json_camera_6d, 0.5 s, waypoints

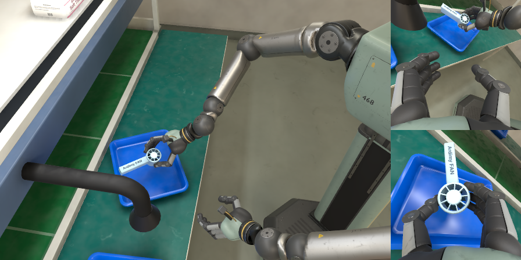R -158 97 1240, -81 49 34, -43 -87 24, 48, tips 0 -36 143, 23 23 146, 0 29 146, -23 27 146. L 57 244 994, -54 -15 83, 64 -71 29, 63, tips 0 41 145, 23 -40 146, 0 -40 146, -23 -40 146. Camera 1081, 1 -68 -73
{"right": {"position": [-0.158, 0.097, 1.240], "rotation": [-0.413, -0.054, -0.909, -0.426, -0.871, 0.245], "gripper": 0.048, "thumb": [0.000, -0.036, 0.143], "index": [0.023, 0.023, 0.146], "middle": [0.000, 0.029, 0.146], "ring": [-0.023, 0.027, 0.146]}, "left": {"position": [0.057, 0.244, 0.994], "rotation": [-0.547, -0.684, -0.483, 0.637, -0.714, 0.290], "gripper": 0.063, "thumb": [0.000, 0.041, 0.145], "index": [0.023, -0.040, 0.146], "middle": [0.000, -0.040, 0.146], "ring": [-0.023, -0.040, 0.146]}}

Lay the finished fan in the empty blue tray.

{"right": {"position": [-0.158, 0.091, 1.253], "rotation": [-0.639, -0.362, -0.679, -0.058, -0.857, 0.512], "gripper": 0.033, "thumb": [0.000, 0.009, 0.123], "index": [0.023, -0.003, 0.136], "middle": [0.000, 0.002, 0.137], "ring": [-0.023, 0.000, 0.136]}, "left": {"position": [0.057, 0.243, 0.994], "rotation": [-0.547, -0.684, -0.483, 0.637, -0.714, 0.290], "gripper": 0.064, "thumb": [0.000, 0.042, 0.145], "index": [0.023, -0.040, 0.146], "middle": [0.000, -0.040, 0.146], "ring": [-0.023, -0.041, 0.146]}}
